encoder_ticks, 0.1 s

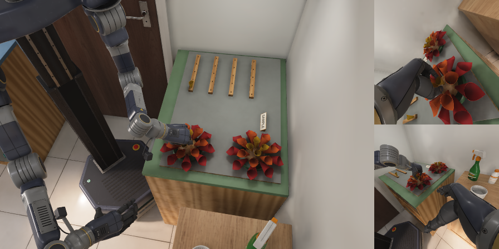R joints 17 44 -11 45 65 -104 -47, 501 -124 174, -55 42 -72, 52 85 10, 96, tips 15 -12 123, 21 106 124, 4 106 125, -13 107 122, -28 104 102. L joints -1 7 -23 93 -45 -94 56, 432 224 100, -12 31 -94, -73 -67 -13, 13, tips 15 -27 124, 15 -66 126, 6 -45 64, -10 -42 57, -22 -41 51. Torso joints 697. Base. Camera 899 -103 1066, -45 34 -83, 65 76 -5
2236,2550,1920,2563,2792,864,1517,96,15,-12,123,21,106,124,4,106,125,-13,107,122,-28,104,102,2036,2122,1781,3110,1536,979,2689,13,15,-27,124,15,-66,126,6,-45,64,-10,-42,57,-22,-41,51,697,0,0,2048

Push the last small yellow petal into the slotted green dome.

2236,2550,1920,2563,2792,864,1517,96,15,-12,123,21,106,124,4,106,125,-13,107,122,-28,104,102,2036,2122,1781,3110,1536,979,2688,19,15,-22,124,14,-71,126,6,-44,69,-10,-40,64,-22,-40,55,697,0,0,2048
